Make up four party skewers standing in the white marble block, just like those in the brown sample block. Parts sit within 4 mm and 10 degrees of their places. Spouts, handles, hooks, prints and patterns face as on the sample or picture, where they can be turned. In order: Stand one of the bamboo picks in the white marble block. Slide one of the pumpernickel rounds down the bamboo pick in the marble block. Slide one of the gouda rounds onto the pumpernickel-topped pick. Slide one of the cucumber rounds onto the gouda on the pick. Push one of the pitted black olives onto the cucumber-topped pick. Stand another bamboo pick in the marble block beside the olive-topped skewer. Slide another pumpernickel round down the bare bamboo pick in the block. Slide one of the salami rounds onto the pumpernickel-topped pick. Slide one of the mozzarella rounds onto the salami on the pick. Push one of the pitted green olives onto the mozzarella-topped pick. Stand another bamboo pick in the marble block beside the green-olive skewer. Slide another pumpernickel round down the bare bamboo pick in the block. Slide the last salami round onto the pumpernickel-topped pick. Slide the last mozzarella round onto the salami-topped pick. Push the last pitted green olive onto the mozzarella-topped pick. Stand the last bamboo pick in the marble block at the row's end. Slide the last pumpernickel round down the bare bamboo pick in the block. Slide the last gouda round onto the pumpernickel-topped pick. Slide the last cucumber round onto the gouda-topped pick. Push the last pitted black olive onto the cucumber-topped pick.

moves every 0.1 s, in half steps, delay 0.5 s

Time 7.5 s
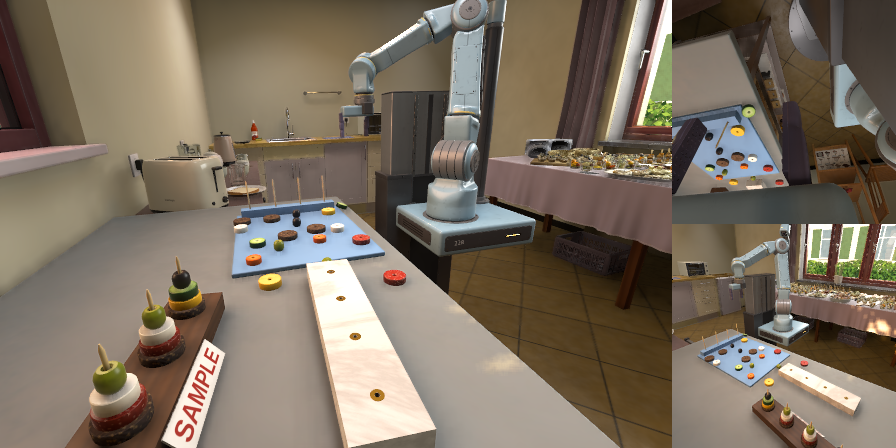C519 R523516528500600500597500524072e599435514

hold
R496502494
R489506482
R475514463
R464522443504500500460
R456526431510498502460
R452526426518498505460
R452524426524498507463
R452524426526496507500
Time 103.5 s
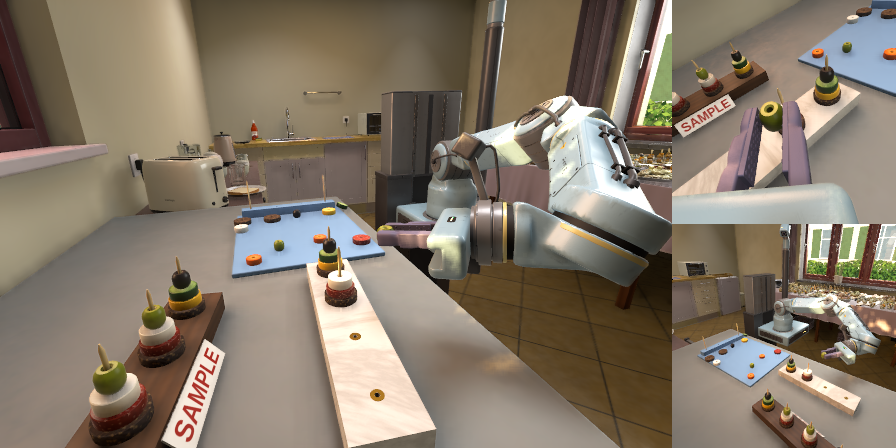C519 R514533339410510542542501591018e593510390

R496518502
R500526500
R500532502
R500540502
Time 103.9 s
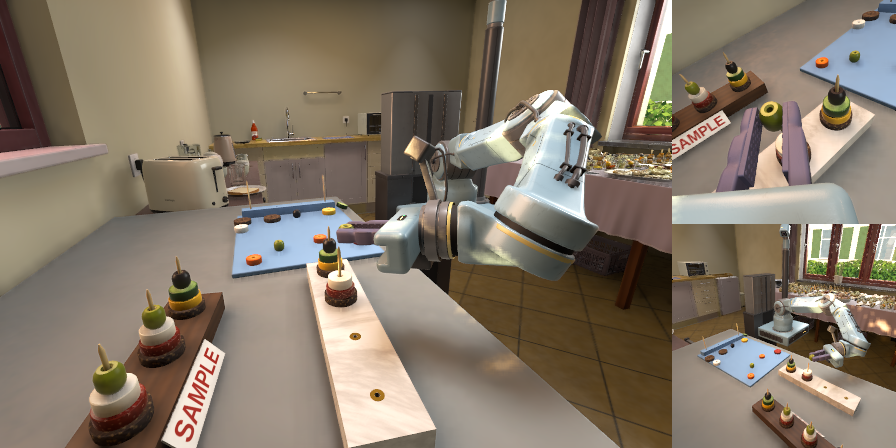C519 R503534344410510542543501590018e588507390

R502544502
R502534502
R500520500
R500508500
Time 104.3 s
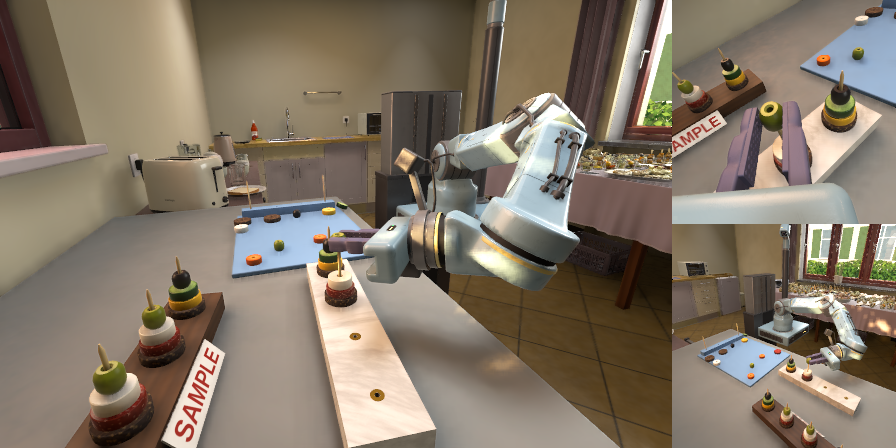C519 R501538345410510542542501591018e588509390

hold
hold
hold
R500500500500500500511
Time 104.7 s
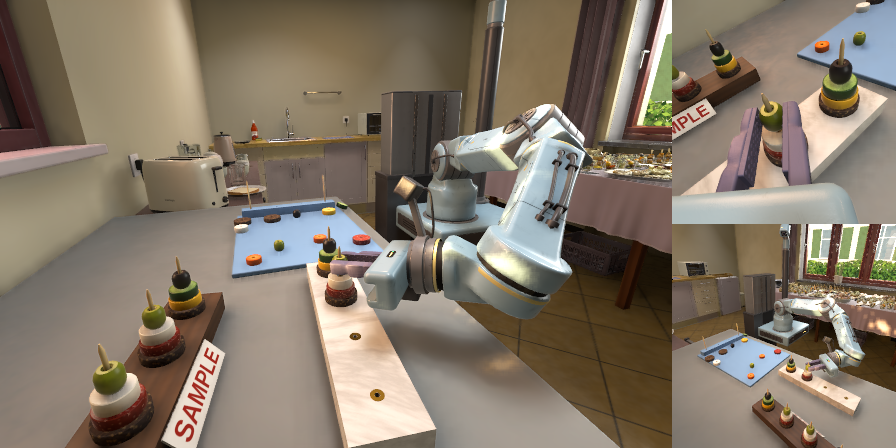C519 R501546345410510542542501591019e588513389

hold
hold
hold
hold
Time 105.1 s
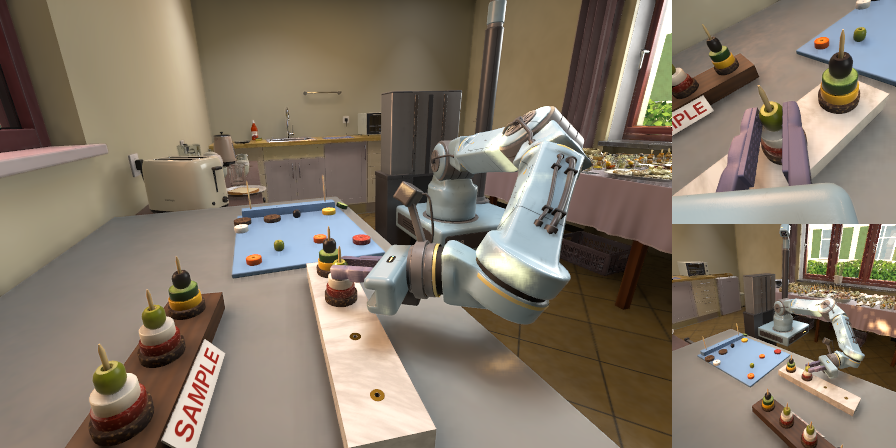C519 R501547345410510542542501591018e588514389

hold
R508488498
R518472495
R526450493
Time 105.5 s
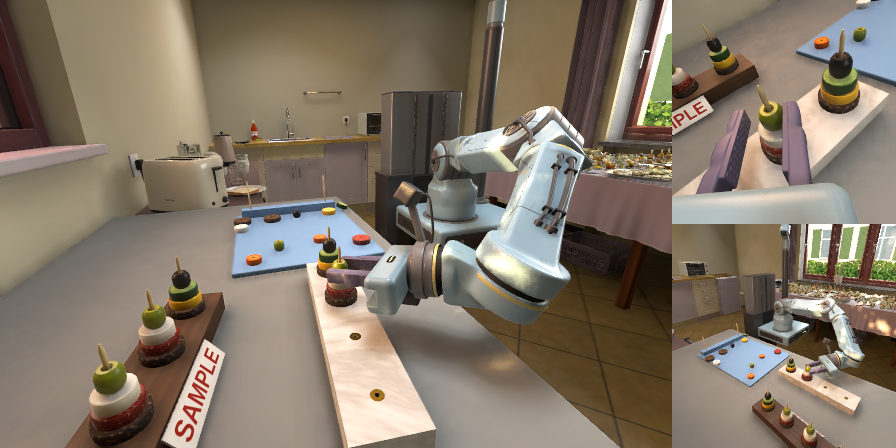C519 R501547345410510542542501591030e588514389

R526436495
R514438510498502496500
R495454532498504494486
R472472561496504490500
R459488581492506486500
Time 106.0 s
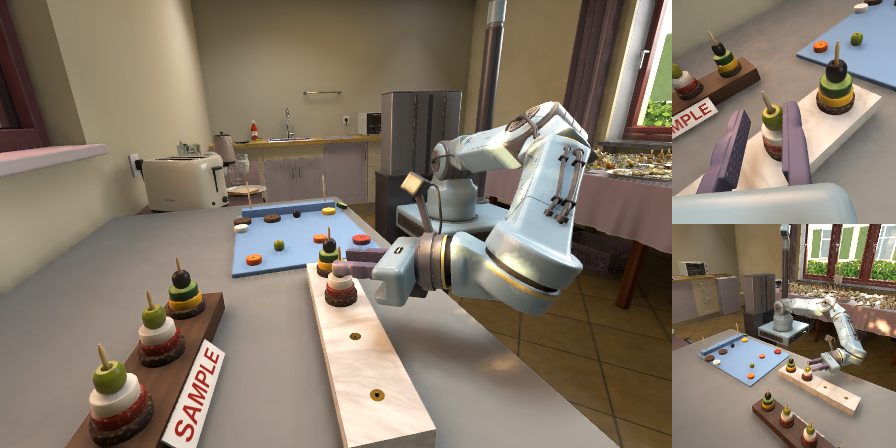C519 R504543345410510542542501591030e589512389

R453500591491508484500e487432528
R449508590491508484500
R451510588491508484500
R449512588491508482500
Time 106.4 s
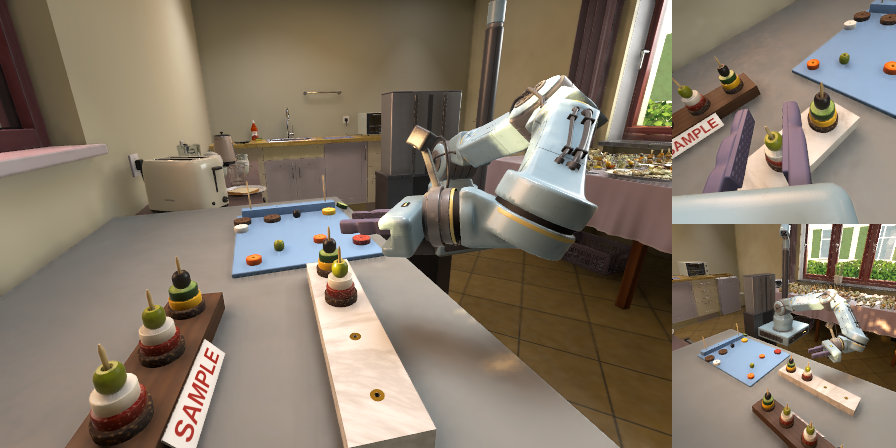C519 R505531349411514544544501590021e592502392

R449514588489508482500
R449514588489510482500
R451514588489510484500
R449514588489508484500
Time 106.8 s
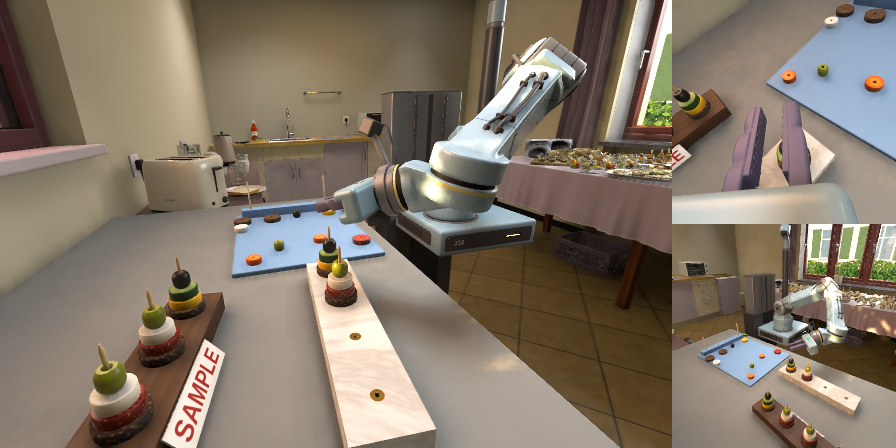C519 R494531369416528547549501587016e589487398

R449514588489508484500
R449514588489508484500
R451514586487508484500
R451514588487508484500
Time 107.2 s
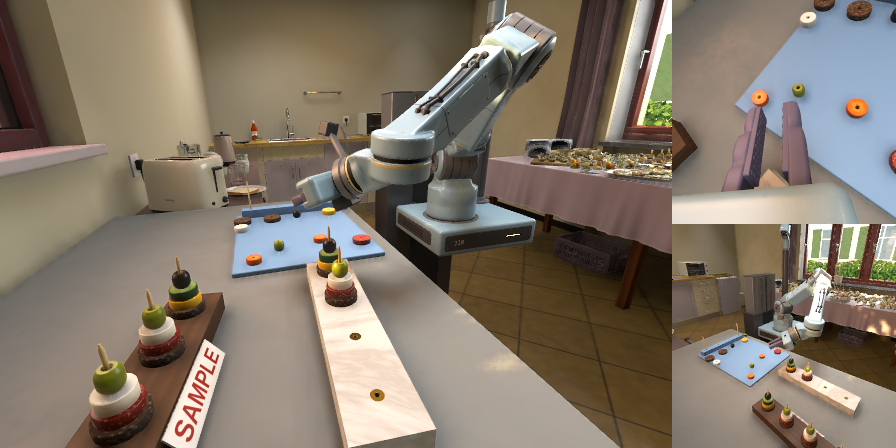C519 R482534389424542550555501583016e580476405

R449514590487508484500
R449514588487508484500
R449514588487508484500
R449514588486508486500
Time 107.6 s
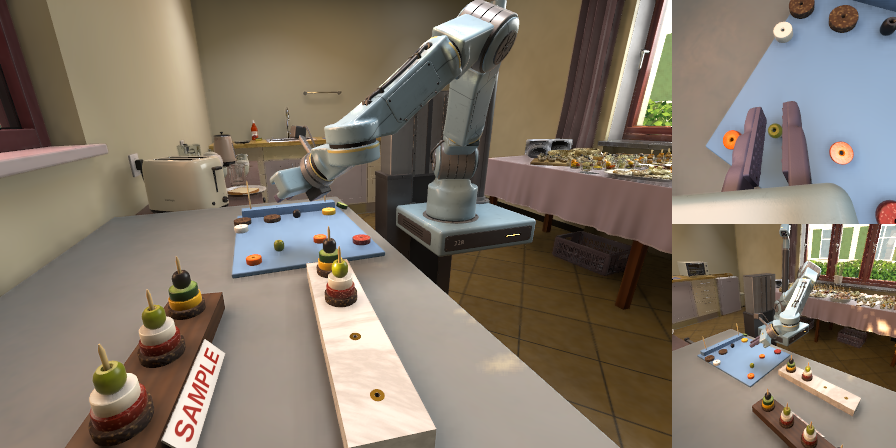C519 R471537408433555550560501580016e568467414

R449514588486508486500
R451514586488506488500
R451514586490506490500
R455512579492504494500
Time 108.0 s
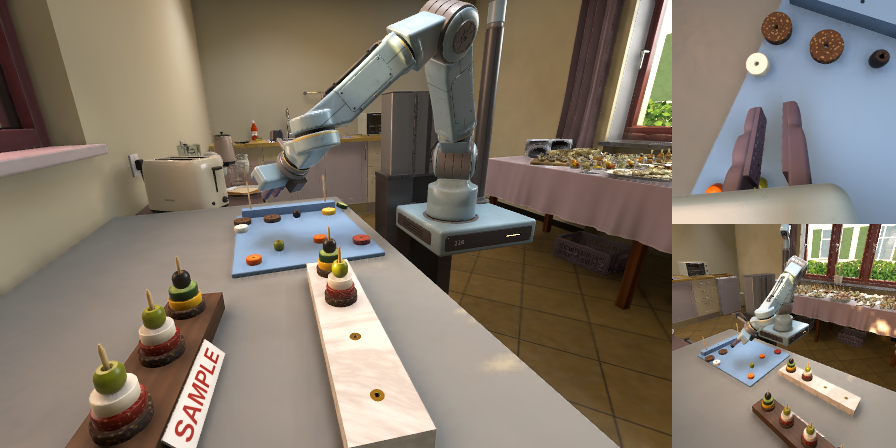C519 R460541428444568548565501576016e555462425

R466510561
R479506537
R491502516500500500500
R498500506
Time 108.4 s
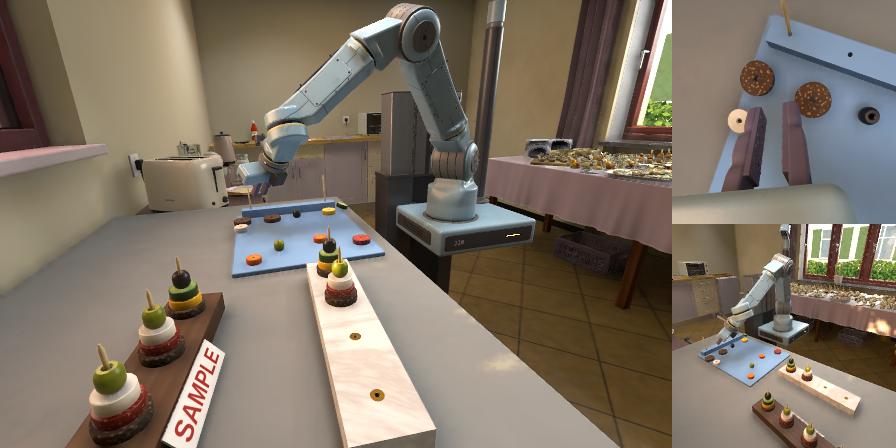C519 R449544448455577544570500572016e540459438

hold
hold
R490514508
R481528517
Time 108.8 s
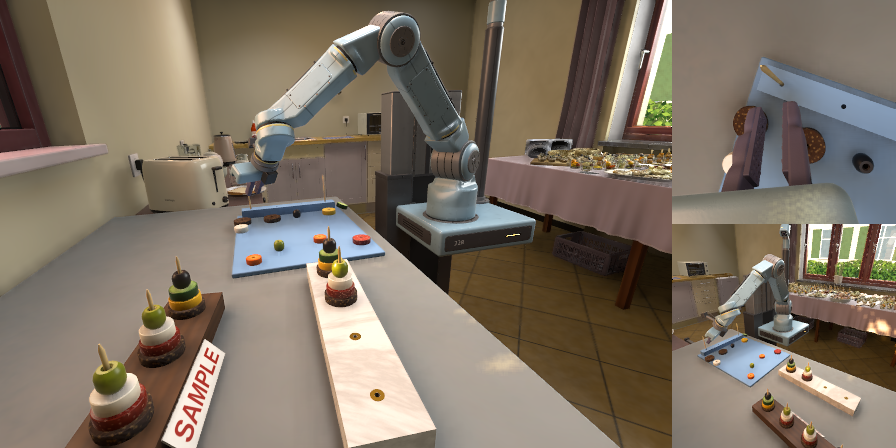C519 R442546460457579543571500571016e532460445

R479534521
R483530517
R486520508
R490510502
hold
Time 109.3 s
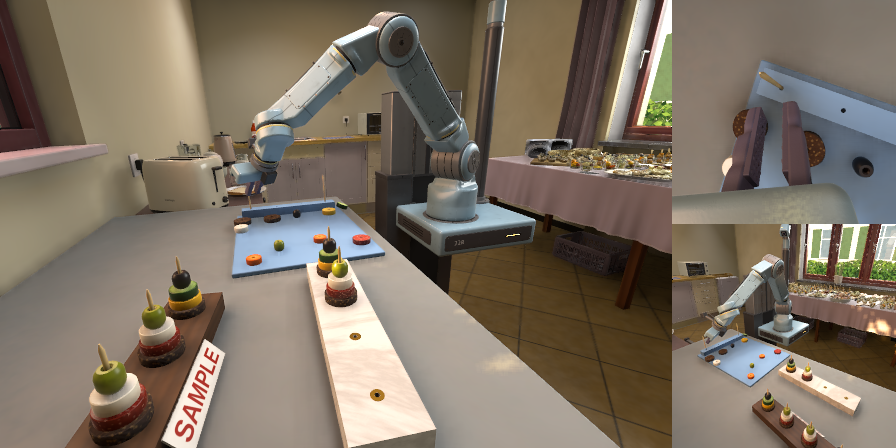C519 R441547461457579543570500571016e531461446

hold
R500500500500500500484
hold
hold
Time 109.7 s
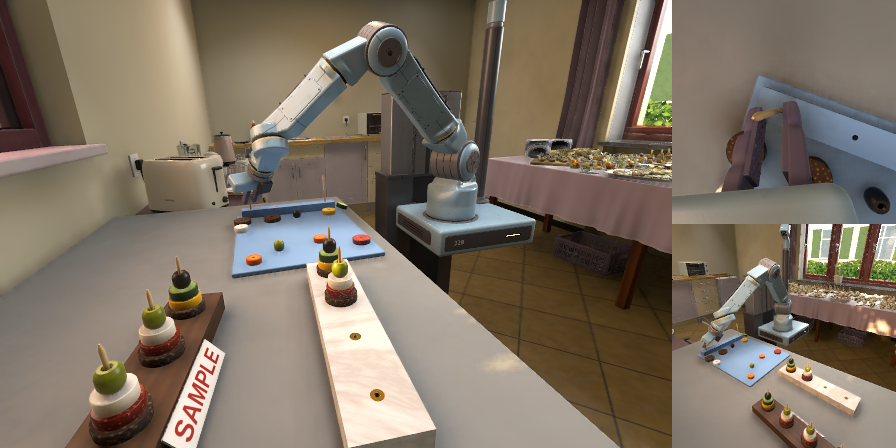C519 R437553464457580543571500571016e526465446

hold
hold
R500500500
hold
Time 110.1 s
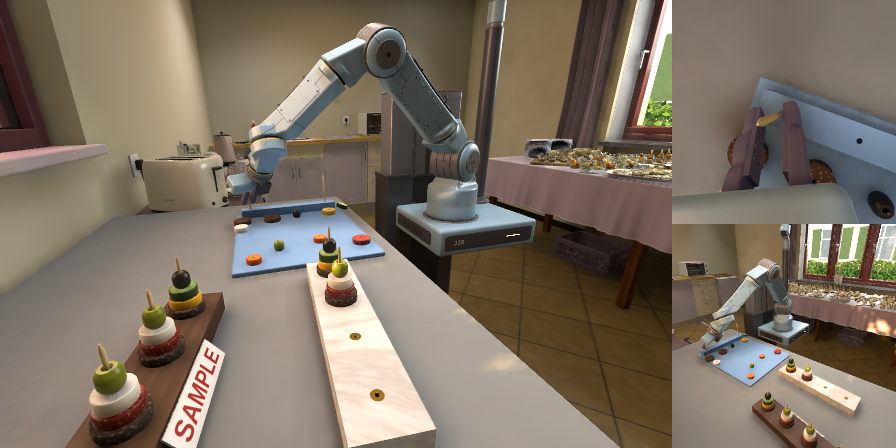C519 R437554464457579543571500571015e525466446

hold
R500484500
R500468500
R502452498
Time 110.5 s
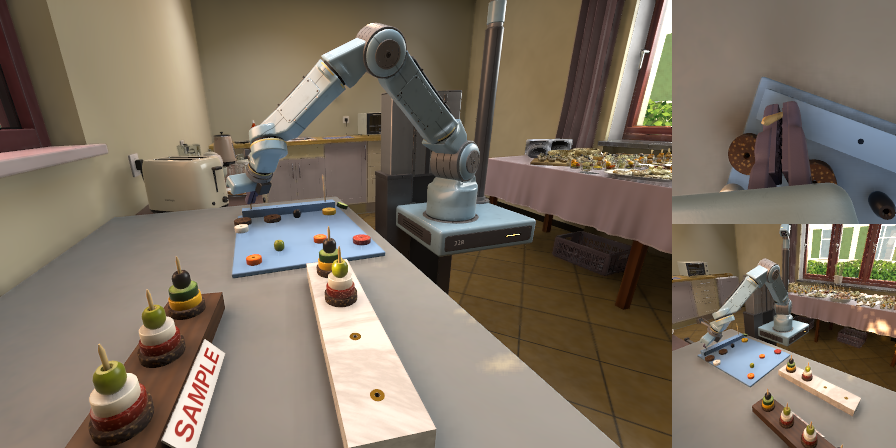C519 R437554464457579543571500571002e525466446

R508448490
R529460469500498498500
R548478448500494498500
R558488430500492500500
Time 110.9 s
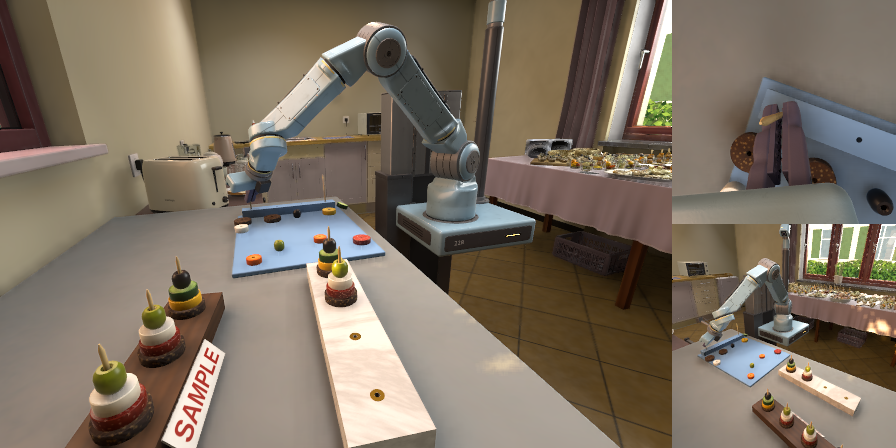C519 R437551464457579543571500571002e526465446

R559492420500488500500
R559492414500484500500
R557492414500482500500
R555492414500482500500
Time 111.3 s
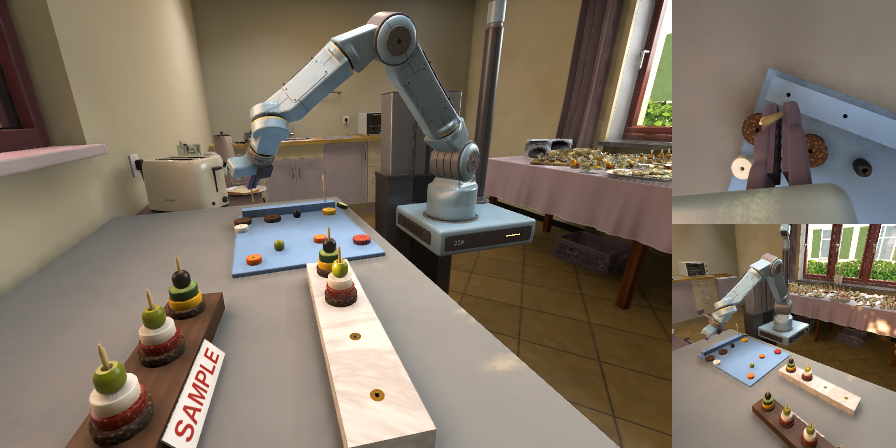C519 R441542459457580542570500572002e531459448

R553492414500482500500
R553492414500482500500
R555490412500482500500e545496477
R555490412500482500500
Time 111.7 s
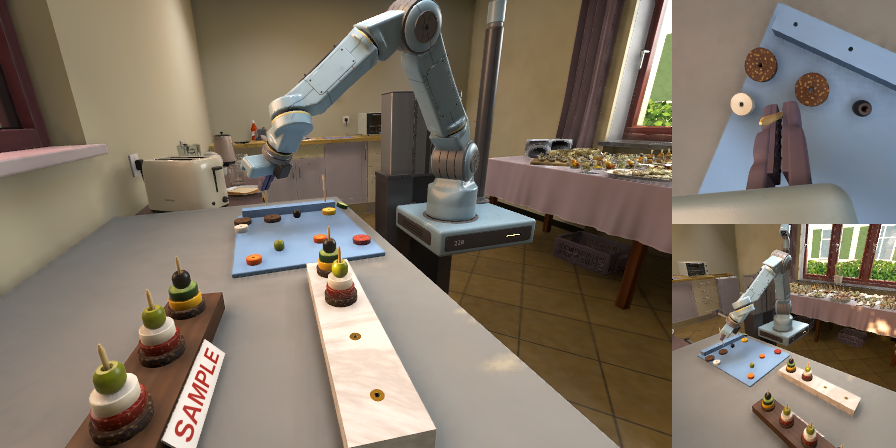C519 R454540442452580537562500579002e542455443

R555490412500482500500
R553490412500480500500
R553490414500482500500
R555490412500482500500
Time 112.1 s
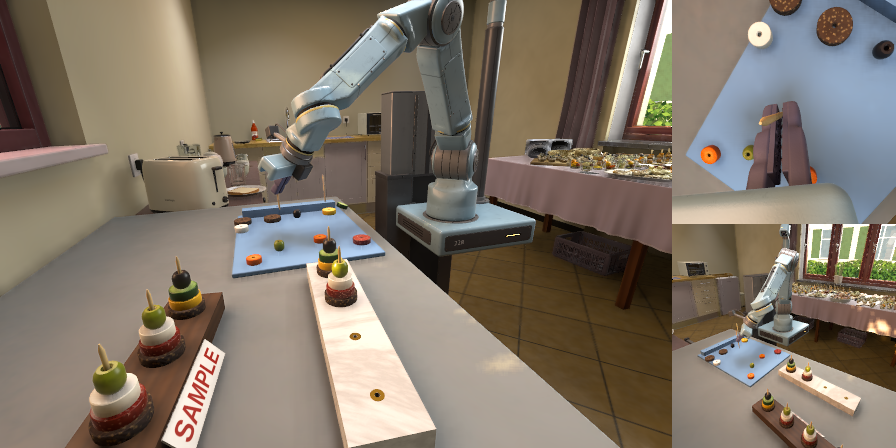C519 R466538422448580530550500586002e552452439

R555492412500482498500
R553492414500480498500
R553490414500480500500
R555490412500482500500
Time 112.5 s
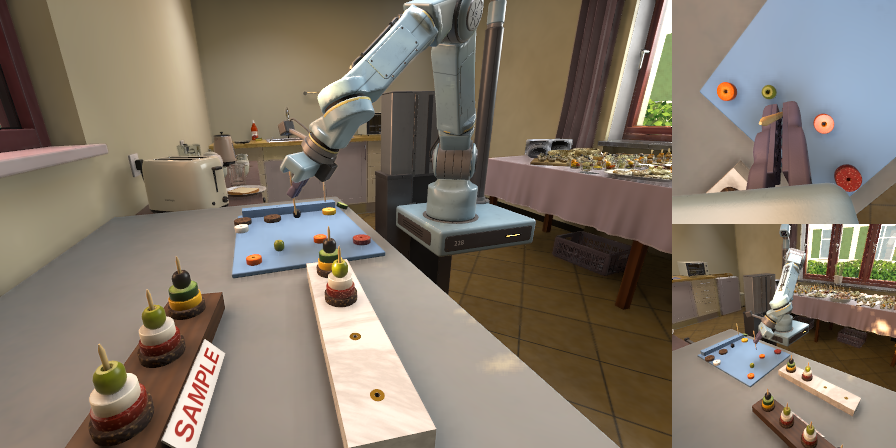C519 R478536403444580522537500593002e561452434

R553492412500482500500
R553492412500482500500
R555490414500482500500
R555492414500480500500
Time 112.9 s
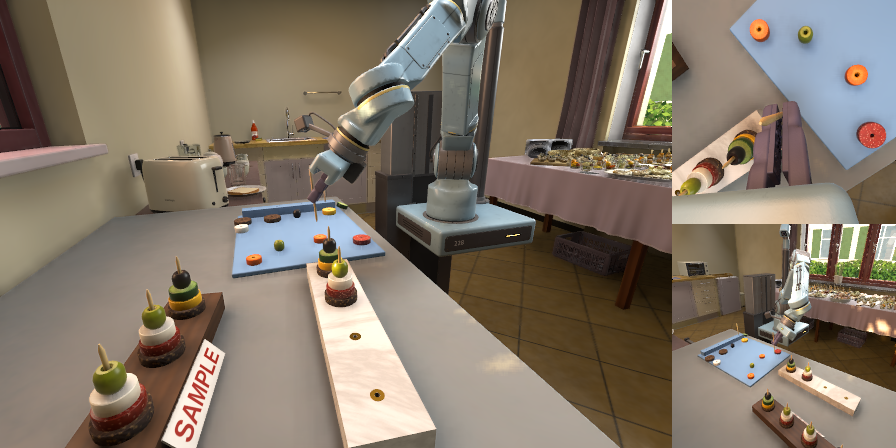C519 R490534383442580514524500597002e566453430

R551492412498480500500
R547498407498482500500
R539506407500482500500
R527520407500482500500
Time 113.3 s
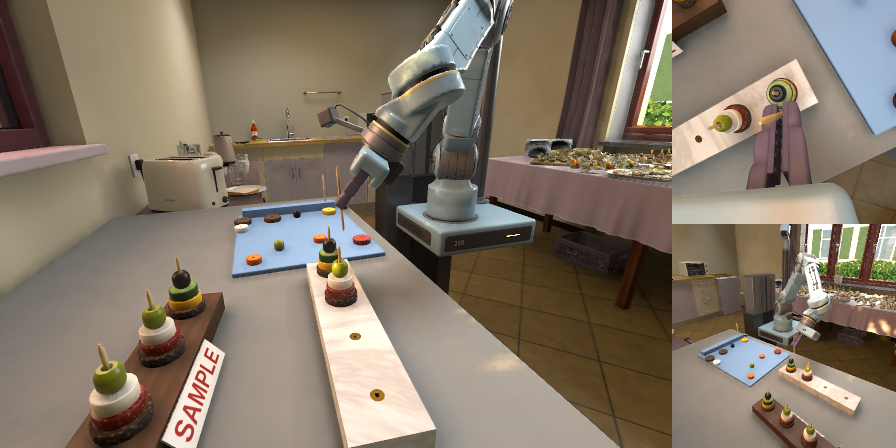C519 R502532364440580506510500599002e571456425

R509534412500486500500
R482550429500490500500
R464558449
R461548473498496500500
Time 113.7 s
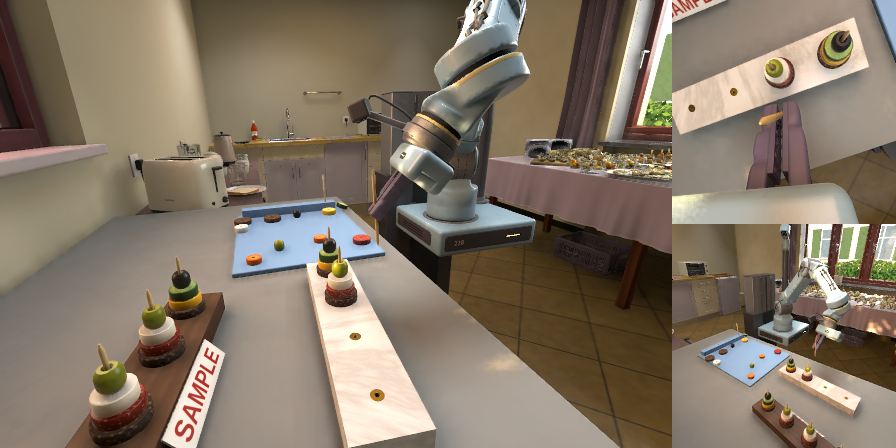C519 R513531344440580497496500600002e574462418

R470532489
R484512497
R494504500
hold
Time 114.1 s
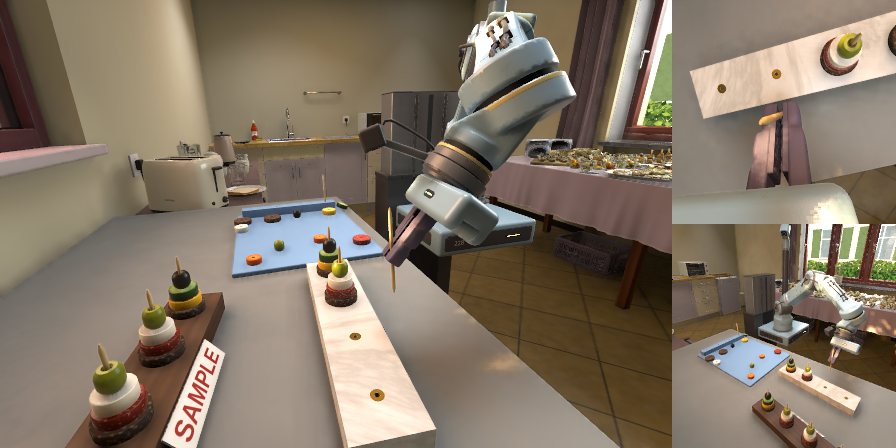C519 R513540327440580492486499599002e571476406

hold
R490502500500500508500
R480504497497500516500
R480508495498500512500
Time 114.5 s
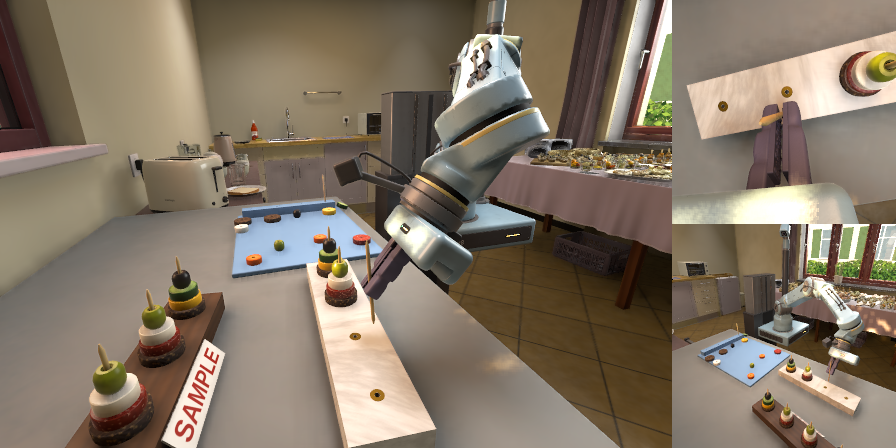C519 R508546324441580491485500599002e567484403

R482510497
R488512500
R496514500
R502514500
R500512500
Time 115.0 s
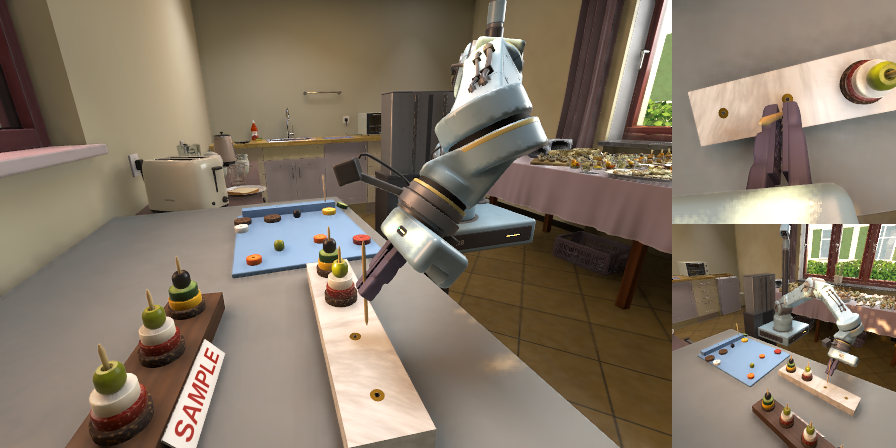C519 R506546324436576490485500599002e568485402

R500506500
hold
hold
R500512500
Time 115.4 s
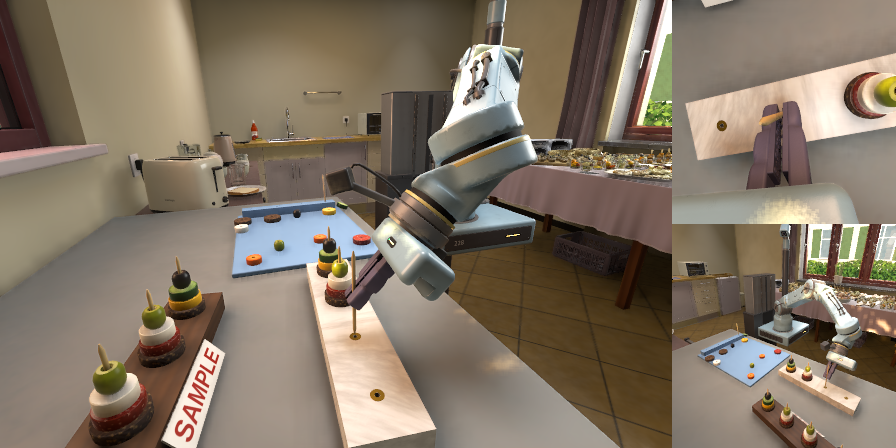C519 R503548323435575490485500599002e567487401

R500522500
R500524500
R500518500500500500512
hold
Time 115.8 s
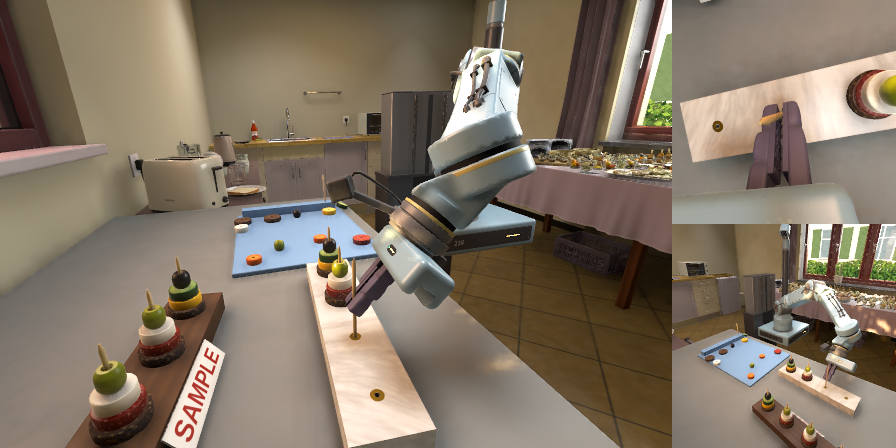C519 R503550323435575490485500599002e567487401

hold
hold
R500500500
hold
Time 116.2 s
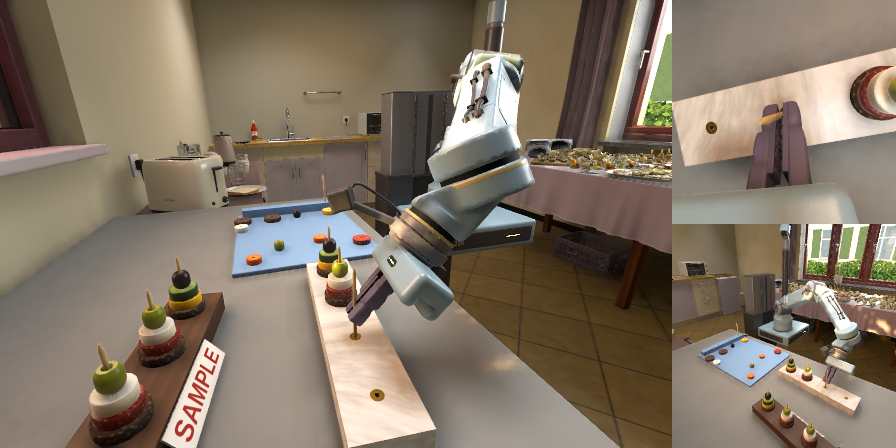C519 R503554323435575490485500599002e567489400

hold
R510488504
R522472509
R538446511500502500500
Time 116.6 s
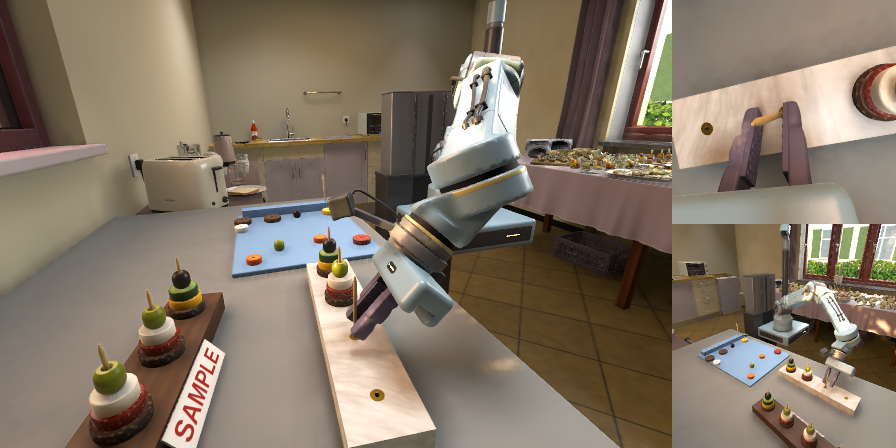C519 R503555323435575490485500599018e567489400

R548426514500504500536
R547416518500506500500
R537420525500508500500
R510440548502514498500
R488460574502518498500
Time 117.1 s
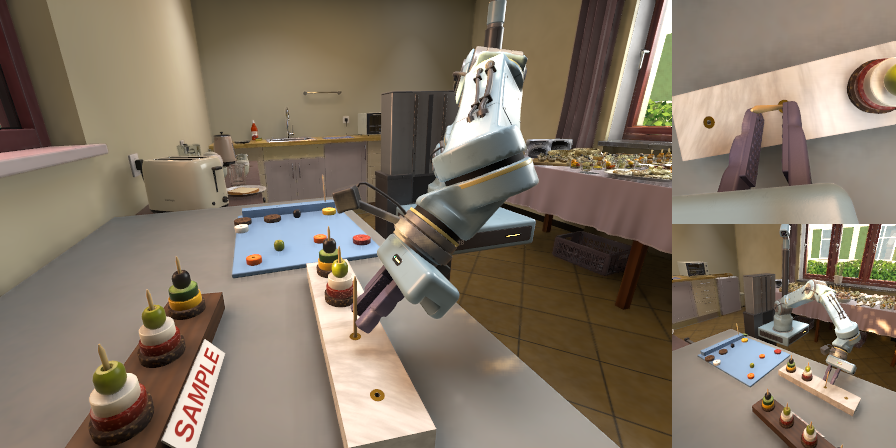C519 R506552324435575490485500599018e569486401

R465482587500518498500
R453498593500520498500
R445510592500520498500
R443516590500520498500
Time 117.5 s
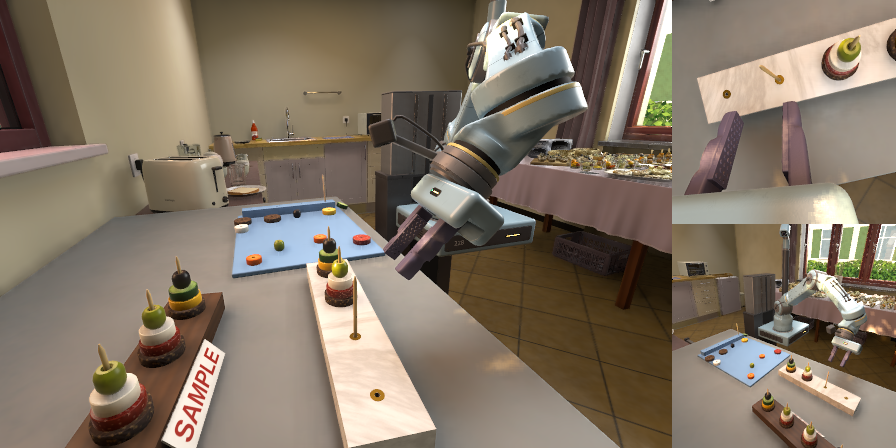C519 R515535328434575492489500599043e576475407

R443518588500522498500
R443520586500522498500
R441520588500520500500
R441520588500520498500
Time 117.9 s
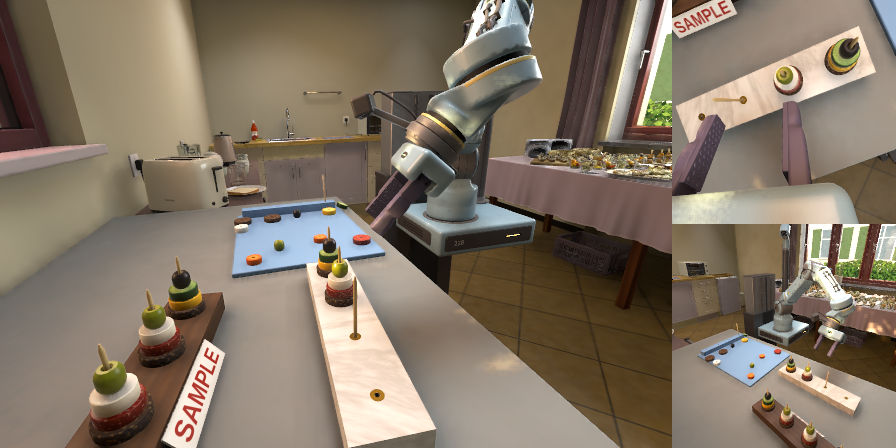C519 R509530346435576502503500600054e575464415

R443520588500520498500
R441520588500520498500
R443520586500520498500
R443520586500522498500
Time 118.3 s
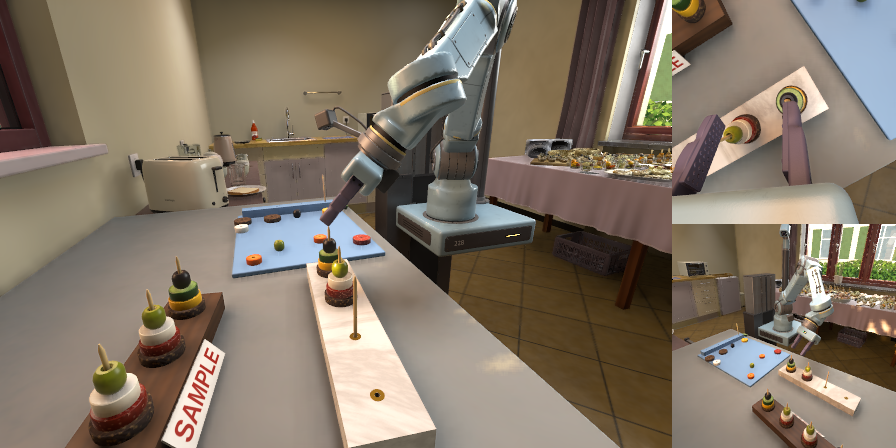C519 R496534366437577512519500598054e570460421

R443520586500520500500
R441520588500520500500
R443520588498520498500
R443520588498520498500
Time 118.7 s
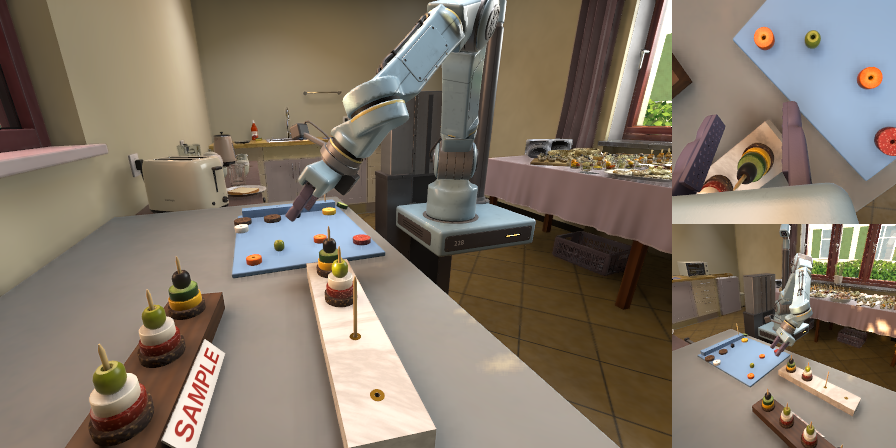C519 R483538386441578521534500594054e564458425

R441520586500520498500
R441520586500520500500
R443520588498520500500
R443520588498518500500
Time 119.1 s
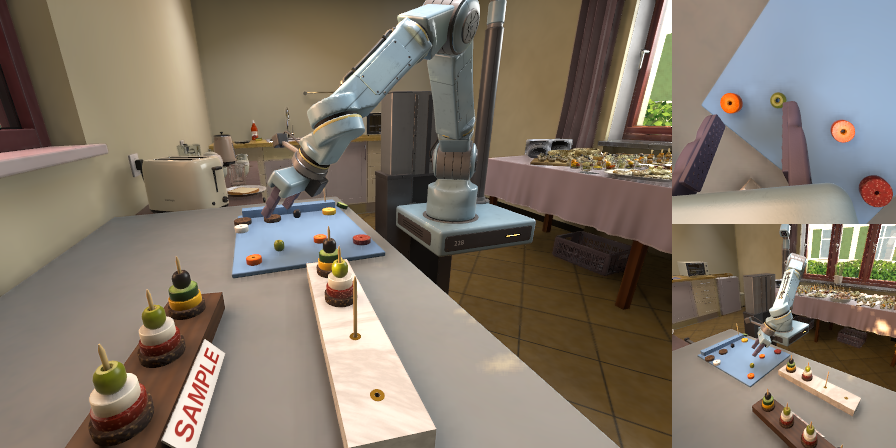C519 R470542405445578530548500588054e556458428

R443520586500512498500
R447518578500508498500
R460512559
R475510537500502502500
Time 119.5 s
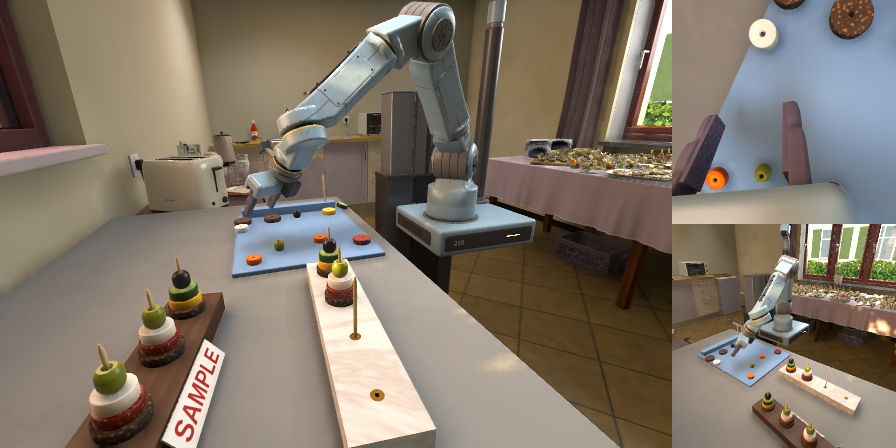C519 R457547425452579537561500579054e545461432

R489504516
R498500506
hold
hold
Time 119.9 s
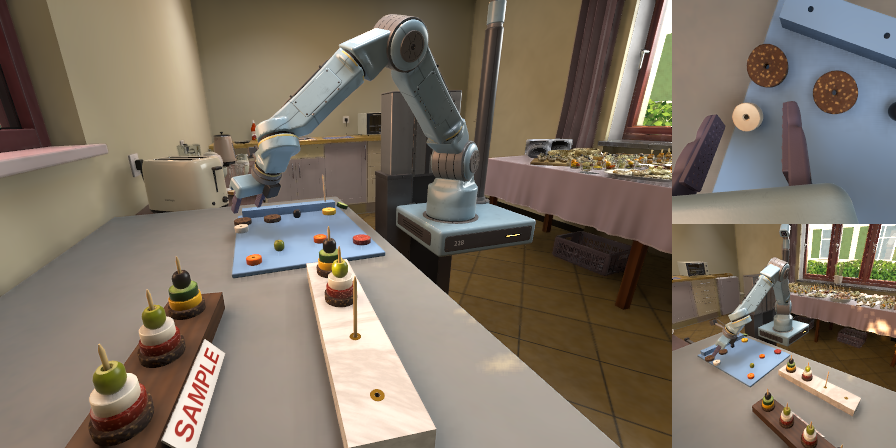C519 R445551444457580542569500572054e533464438

R494518506500496500500
R490538514500492500500
R485544516500494498500
R488538510500494500500
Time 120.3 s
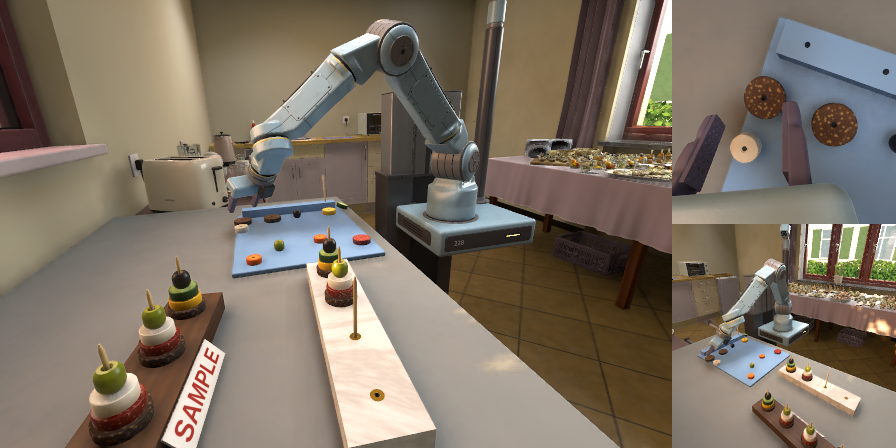C519 R442553449456580542570500572054e530465440

R488524504500496500500
R492512498
R494502496
hold
